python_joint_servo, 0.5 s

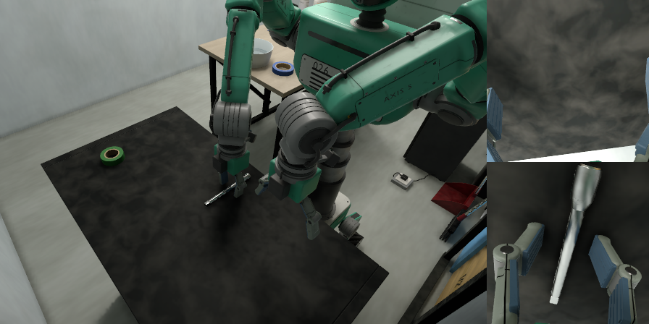R joints 130 -14 29 83 -18 -48 42, 520 -12 913, 0 0 -100, 1 100 0, 46. L joints 140 7 26 87 -25 -61 29, 553 185 1031, -1 0 -100, 1 100 0, 116. Torso joints 276. Base. Camera 862 370 1510, -50 -50 -70, -73 68 4
right.servo_j([2.275, -0.247, 0.506, 1.446, -0.320, -0.846, 0.735])
right.gripper.move(0.046)
left.servo_j([2.452, 0.128, 0.451, 1.512, -0.434, -1.067, 0.498])
left.gripper.move(0.116)
torso.move(0.276)
base.move(0.000, 0.000, 0.000)

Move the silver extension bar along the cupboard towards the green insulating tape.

right.servo_j([2.273, -0.240, 0.508, 1.445, -0.318, -0.847, 0.730])
right.gripper.move(0.009)
